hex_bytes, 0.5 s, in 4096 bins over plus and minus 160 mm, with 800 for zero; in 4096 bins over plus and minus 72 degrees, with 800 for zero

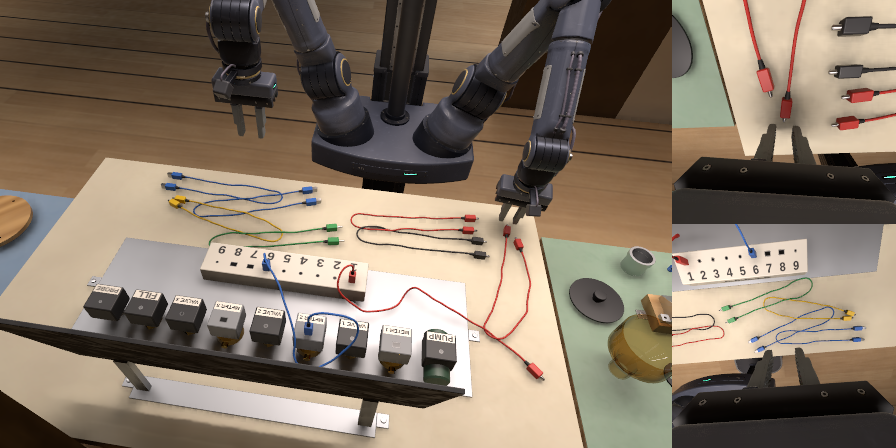R -156 543 724, 0 100 0, -99 0 14, 31. L 446 772 707, 3 99 13, -96 0 27, 22. Base. Camera 797, 2 75 66, 100 -3 0

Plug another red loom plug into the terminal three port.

800800800800800800B8390B80659782253884DB79800800800
